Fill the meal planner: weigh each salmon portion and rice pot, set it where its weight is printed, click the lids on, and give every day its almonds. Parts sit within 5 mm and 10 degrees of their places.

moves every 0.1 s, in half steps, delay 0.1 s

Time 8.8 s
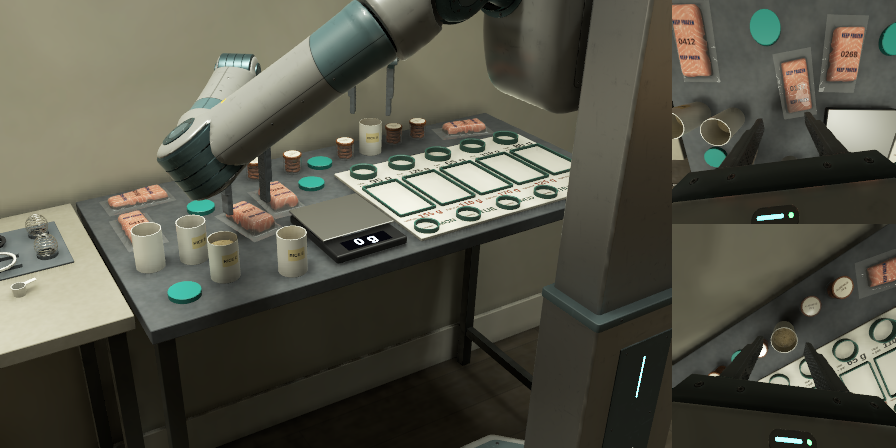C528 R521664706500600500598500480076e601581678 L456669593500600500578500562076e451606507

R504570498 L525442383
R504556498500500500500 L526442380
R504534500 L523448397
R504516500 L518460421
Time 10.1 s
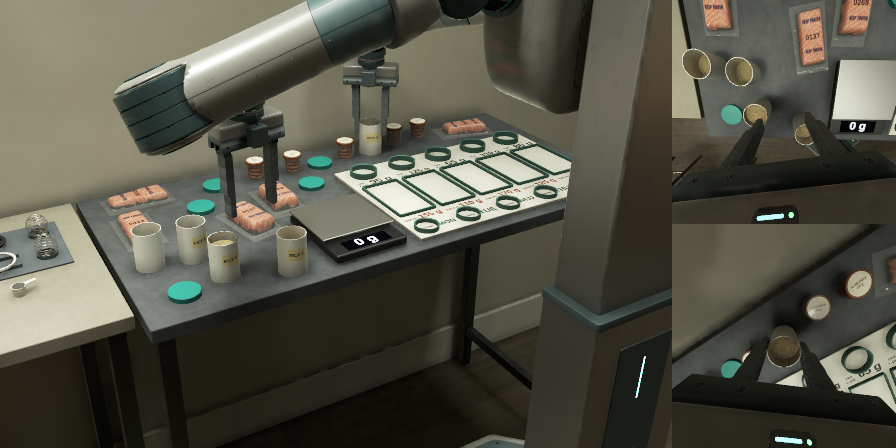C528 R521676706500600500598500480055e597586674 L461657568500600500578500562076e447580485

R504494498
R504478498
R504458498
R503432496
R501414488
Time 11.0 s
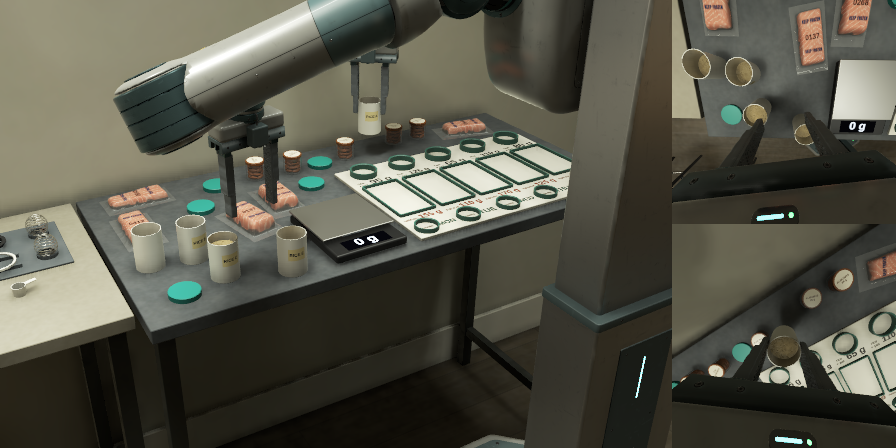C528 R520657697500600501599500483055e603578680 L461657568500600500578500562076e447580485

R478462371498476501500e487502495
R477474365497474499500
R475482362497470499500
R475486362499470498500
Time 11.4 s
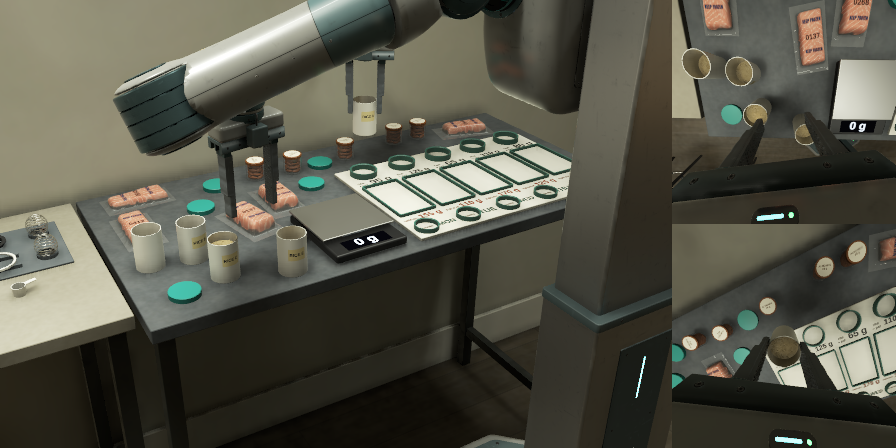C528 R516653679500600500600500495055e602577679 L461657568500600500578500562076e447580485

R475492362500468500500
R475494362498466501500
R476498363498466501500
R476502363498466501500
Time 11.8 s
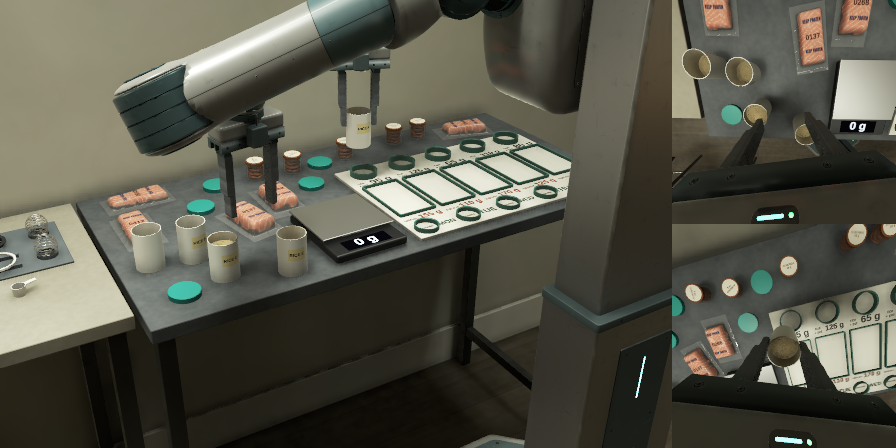C528 R512652657500600500599500513055e596579676 L461657568500600500578500562076e447580485

R475506362500466500500
R476510363500468500500
R475514362500470500500
R476518363498472501500e435526440
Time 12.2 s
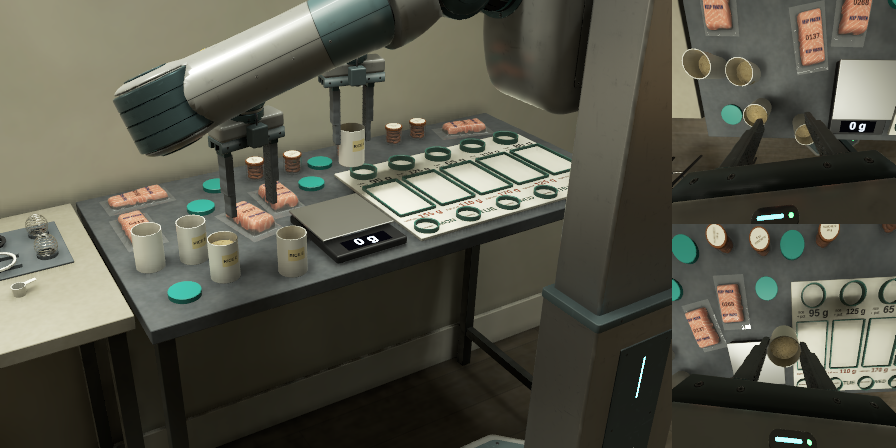C528 R507654631500600500594500534055e584581667 L461657568500600500578500562076e447580485

R477526365498474501500e436532433
R478534371498478501500
R480544390498484501500
R484550415
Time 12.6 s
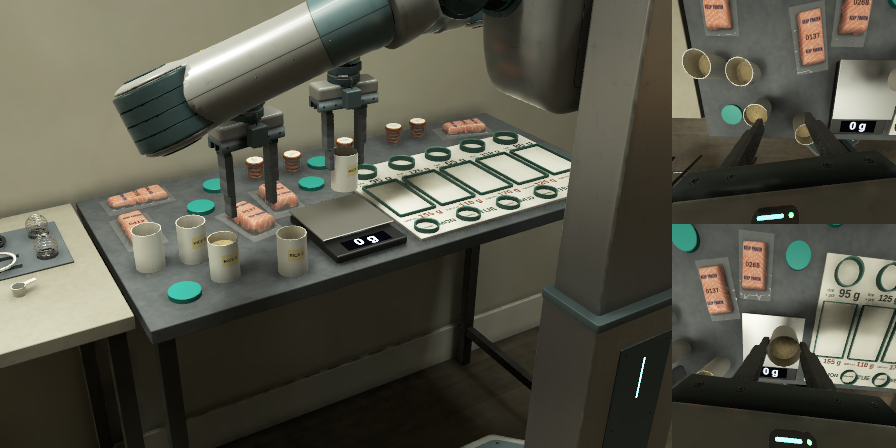C528 R503659610500600500589500546055e574586657 L461657568500600500578500562076e447580485

R491550447
R499542474501498502500
R502528490
R504514498501498502522
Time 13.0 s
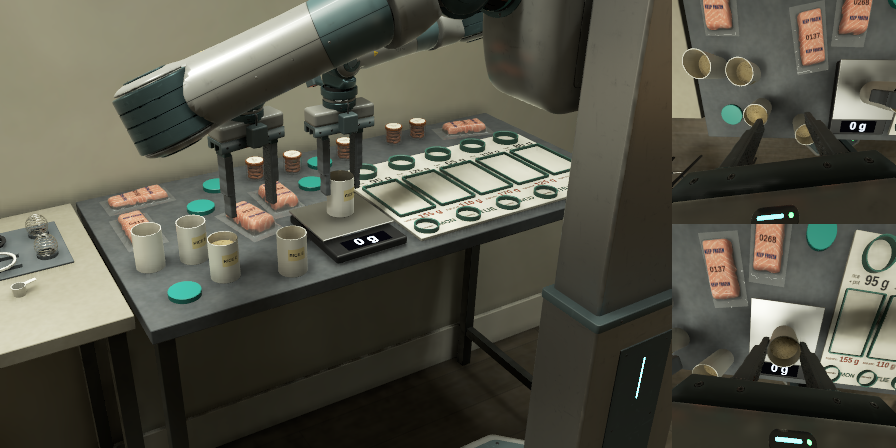C528 R502667604500600500588500548055e572591652 L461657568500600500578500562076e447580485

R504504498500500500500
hold
R502498499
hold
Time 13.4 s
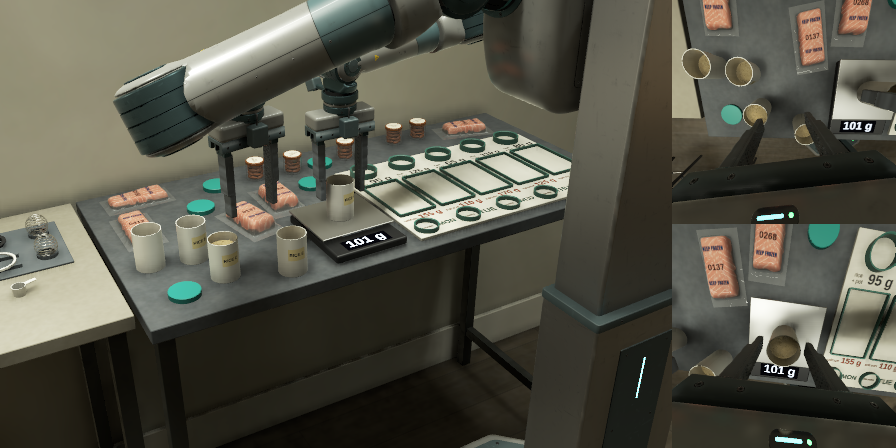C528 R502668603500600500588500548077e572591651 L461657568500600500578500562076e447580485

hold
R504496500
R504488500
R504476498
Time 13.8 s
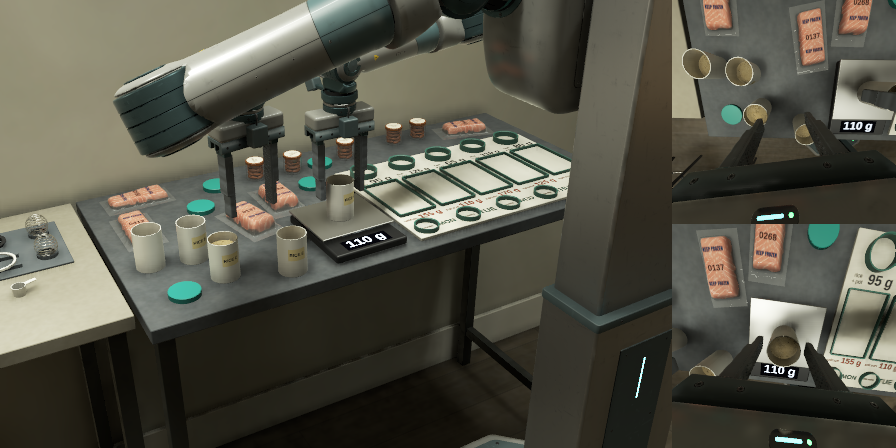C528 R502667604500600500588500548077e572591651 L461657568500600500578500562076e447580485

R502464499
R502454499
R502456499
R504464498
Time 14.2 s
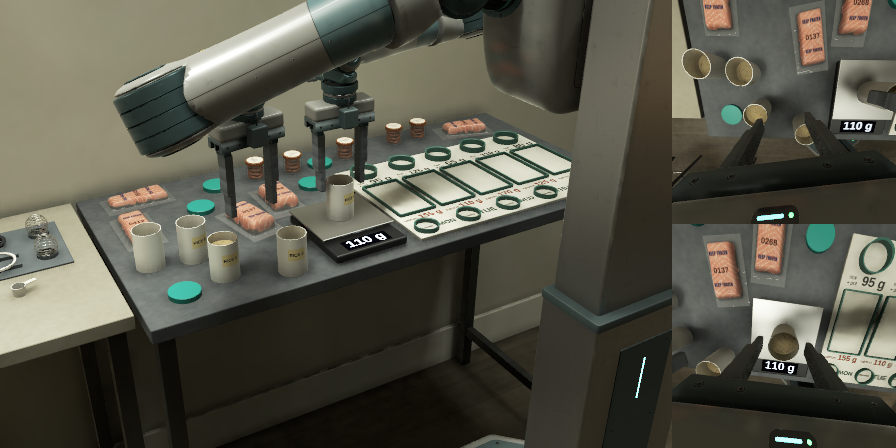C528 R502661604500600500588500548077e571587653 L461657568500600500578500562076e447580485

R504478500
hold
hold
hold
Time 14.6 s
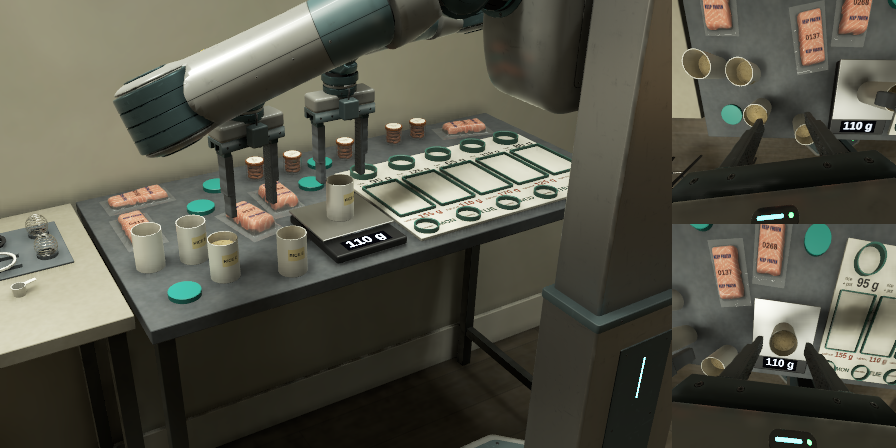C528 R502658604500600500588500548077e571586653 L461657568500600500578500562076e447580485

R501516497
R499532498
R501548497
R502548499
R502536499
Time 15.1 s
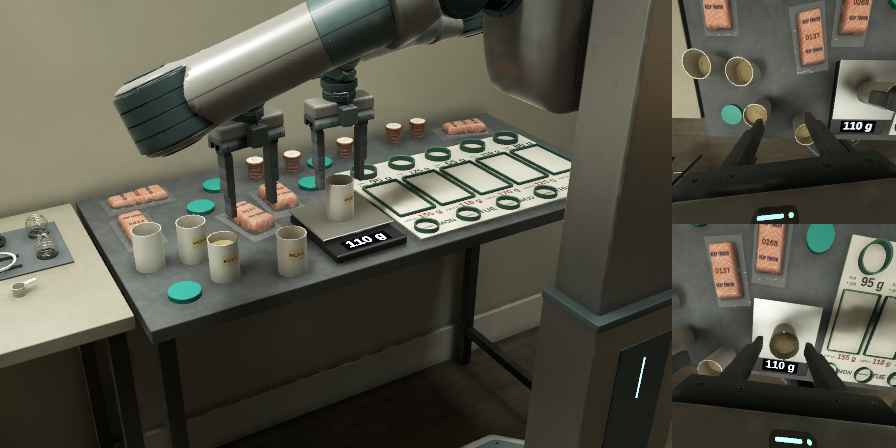C528 R501664604500600500588500548077e571589652 L461657568500600500578500562076e447580485

hold
hold
hold
R504498498500500500470
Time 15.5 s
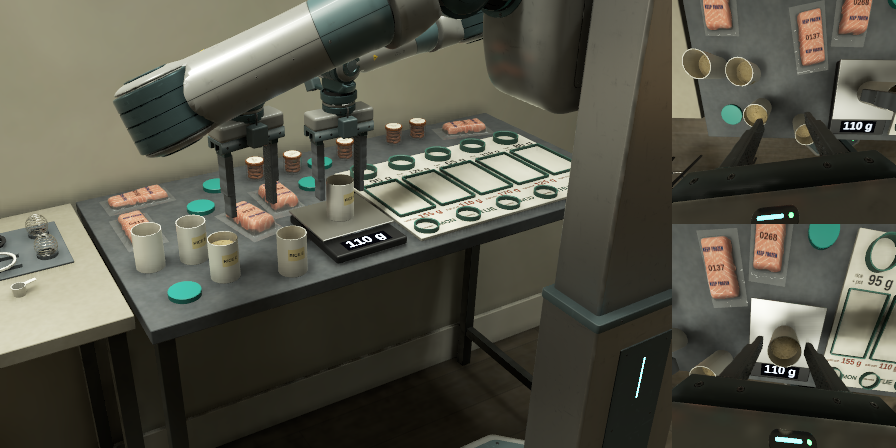C528 R501668604500600500588500548077e571590651 L461657568500600500578500562076e447580485

hold
hold
hold
hold
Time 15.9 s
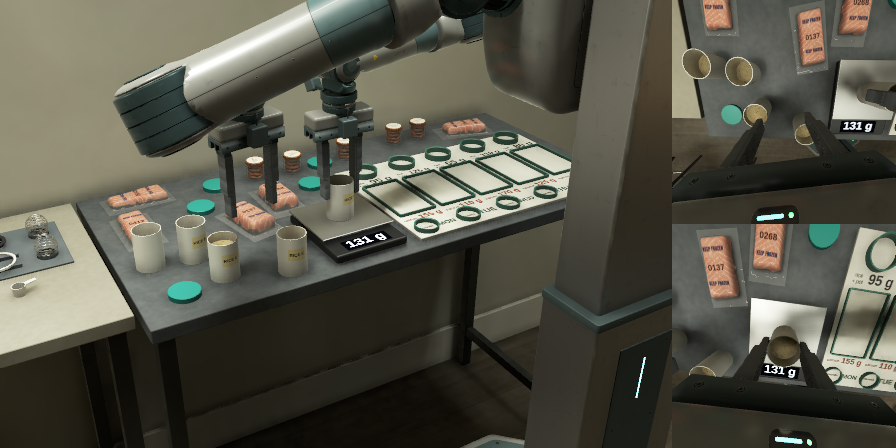C528 R501668603500600500588500548055e571590651 L461657568500600500578500562076e447580485

R502498499500500500492
R502494499e498506496
R503482501
R507468506
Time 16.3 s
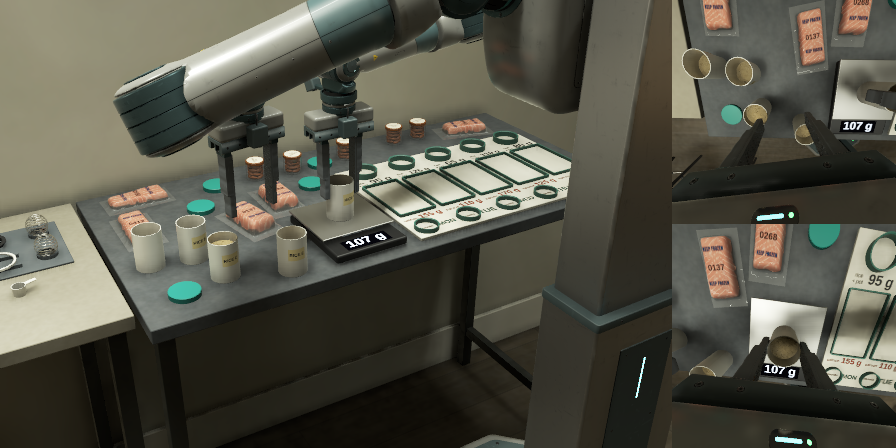C528 R501667603500600499588500548055e571591651 L461657568500600500578500562076e447580485

R524460522
R543458544
R566466571
R582474592
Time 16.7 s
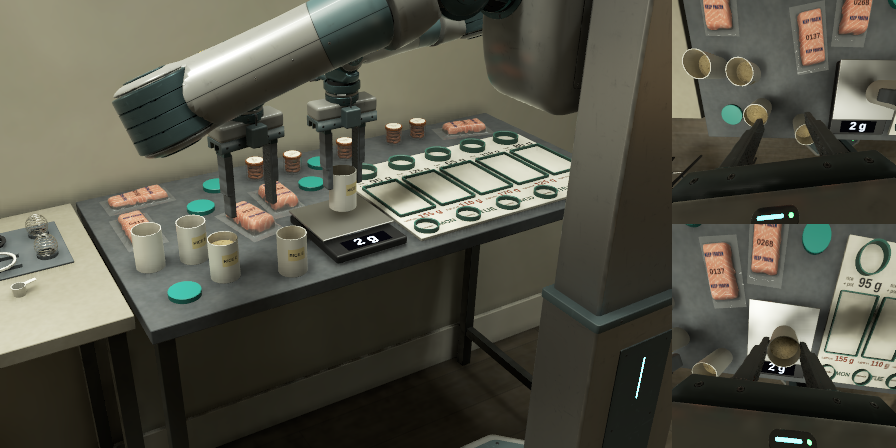C528 R504662606500600500588500548055e574588655 L461657568500600500578500562076e447580485

R593484605
R596490607
R597494609502500499500
R596496607e611490563
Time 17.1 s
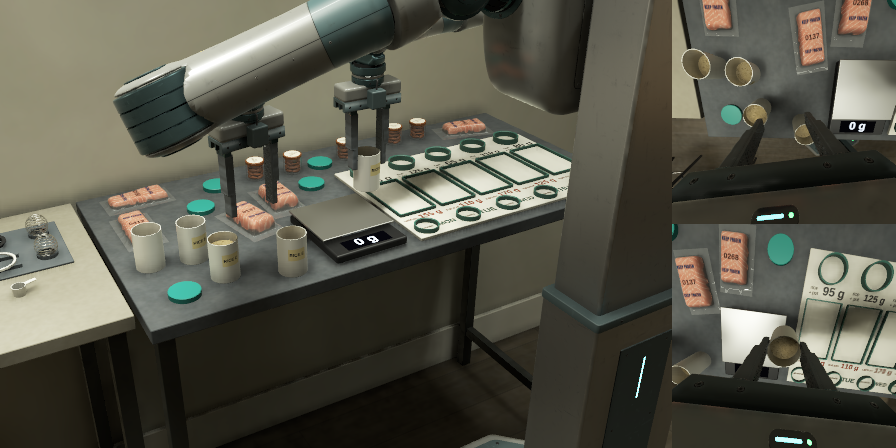C528 R519659625500600499588501548055e593585672 L461657568500600500578500562076e447580485

R596500607
R596502607
R596504607
R595504610
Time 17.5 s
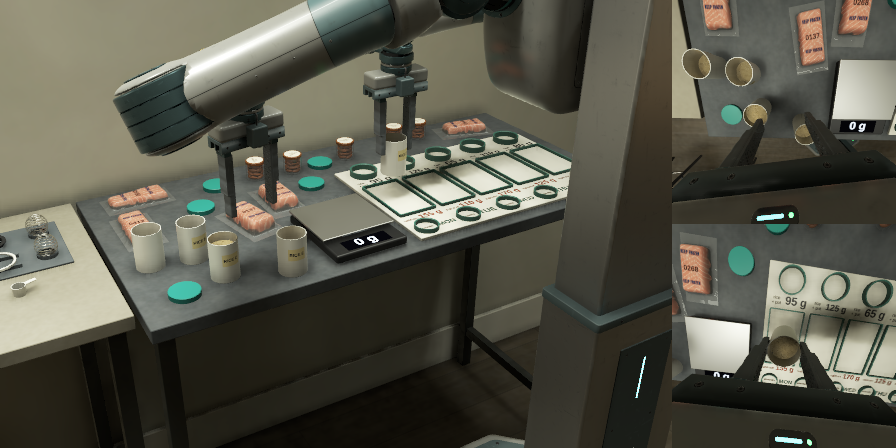C528 R534660643500600500588500548055e613583682 L461657568500600500578500562076e447580485

R595504610
R595504608
R596506607
R596506607
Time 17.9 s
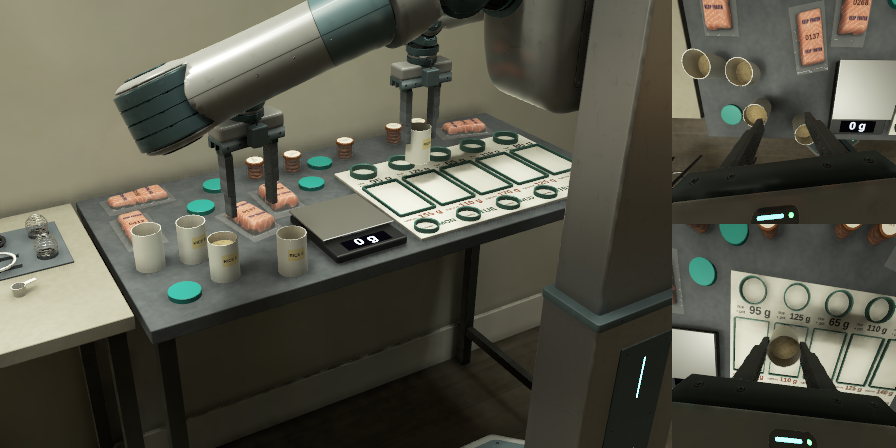C528 R547661659500600500588500548055e627581686 L461657568500600500578500562076e447580485

R597508609
R597508609
R596508607
R596508607
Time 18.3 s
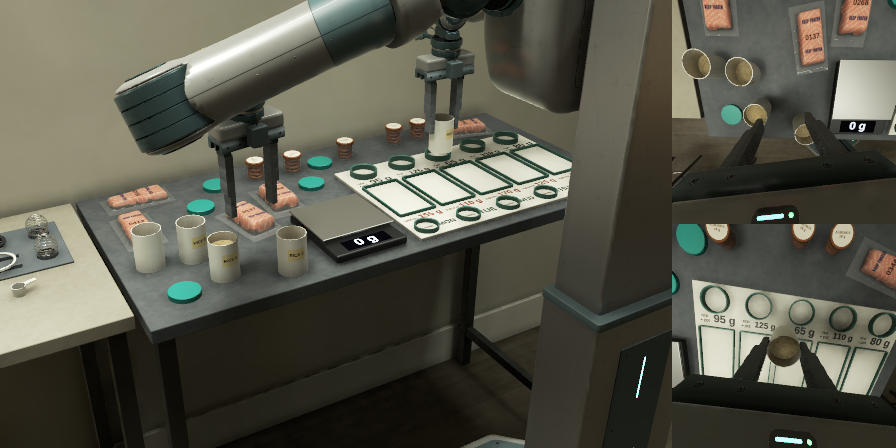C528 R565662680500600500588500548055e649577689 L461657568500600500578500562076e447580485

R596510606
R592510603
R577508585
R559506565
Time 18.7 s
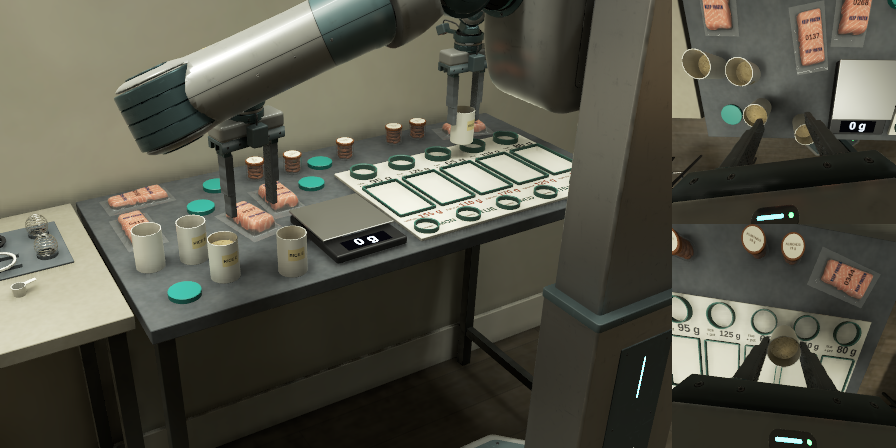C528 R579664697500600500588500548055e662574688 L461657568500600500578500562076e447580485

R536502539
hold
hold
hold
